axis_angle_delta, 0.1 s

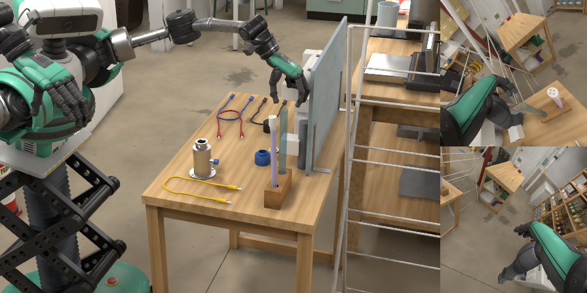R 382 -458 1234, 0 0 -100, 100 0 0, 96, tips 15 -12 123, 21 106 124, 4 106 125, -13 107 122, -28 104 102. L 705 155 1051, 1 -1 -100, -100 0 -1, 48, tips 15 -15 124, 23 -78 125, 6 -79 125, -10 -40 66, -21 -39 60. Base. Camera 1074 -1441 1760, -30 83 -46, 94 33 -2

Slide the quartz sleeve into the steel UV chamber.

right position: 0.0 0.0 0.0
left position: -0.7 -0.4 -0.7; rotation: 0.68 0.24 -0.69 0.1; gripper: 4.1; thumb: 0.0 -0.4 0.0; index: 0.0 0.4 0.0; middle: 0.0 0.4 0.0; ring: 0.0 0.0 0.0; little: 0.0 0.0 0.0
base: 0.0 0.0 0.0
